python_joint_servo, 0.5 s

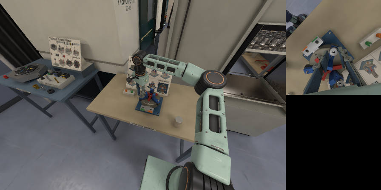R joints 8 74 92 88 106 -92 -74, 468 322 142, 0 0 -100, 44 90 0, 32. Torso joints 373. Base. Head 17 47. Camera -4 159 660, 66 20 -73, 30 -95 0
arm.servo_j([0.147, 1.296, 1.608, 1.539, 1.845, -1.614, -1.285])
arm.gripper.move(0.032)
torso.move(0.373)
base.move(0.000, 0.000, 0.000)
head.move(0.302, 0.814)

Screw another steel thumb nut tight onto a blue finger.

arm.servo_j([0.138, 1.371, 1.675, 1.540, 1.767, -1.684, -2.448])
